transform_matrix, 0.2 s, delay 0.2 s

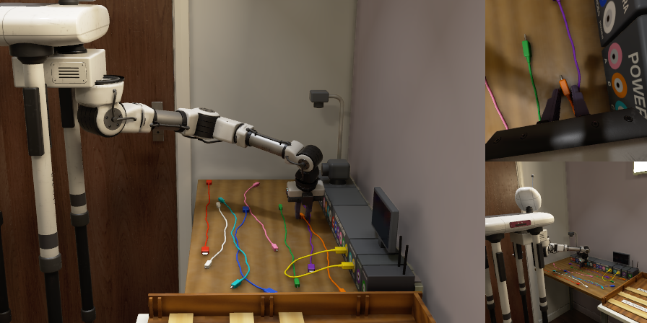R 828 146 17, -1 35 -94, 100 7 1, 22. Base. Camera 590 -1668 728, 2 96 -28, 100 -2 1
matrix: -0.072 0.997 -0.013 0.828 0.933 0.072 0.353 0.146 0.353 0.014 -0.935 0.017; gripper: 0.022
base: 0.000 0.000 0.000

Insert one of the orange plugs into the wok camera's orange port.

matrix: -0.073 0.997 -0.022 0.827 0.930 0.076 0.359 0.148 0.360 0.005 -0.933 0.013; gripper: 0.000
